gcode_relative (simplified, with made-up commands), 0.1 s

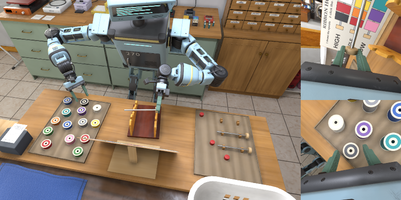R 438 -313 70, 30 40 -87, 81 -59 1, 62. L 574 187 207, 90 -1 -43, -43 -7 -90, 30. Base. Camera 1209 262 955, -67 -12 -73, -17 98 0

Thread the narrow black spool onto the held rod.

T2 G91 G1 X0.2 Y-1.3 Z0.6 A0.0 B0.0 C0.0 S0.3
